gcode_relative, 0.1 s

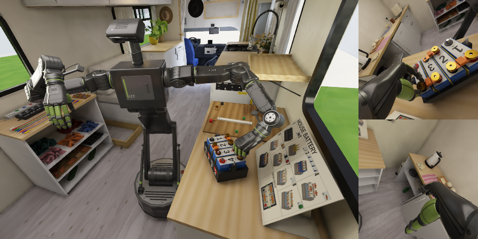R 380 -210 382, 0 -1 -100, 92 39 0, 96, tips 15 -12 123, 21 106 124, 4 106 125, -13 107 122, -28 104 102. L 348 523 135, 0 0 -100, -24 97 0, 3, tips 4 -34 124, 26 -58 125, 7 -44 70, -10 -42 61, -21 -40 57. Base. Camera 913 308 726, -82 -10 -56, -7 100 -7

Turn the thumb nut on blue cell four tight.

T2 G91 G1 X0.0 Y0.0 Z0.0 A0.0 B0.0 C0.0 S1.5
T2 M100 (thumb) -1.3 1.9 -0.1
T2 M100 (index) 2.3 -1.0 -0.1
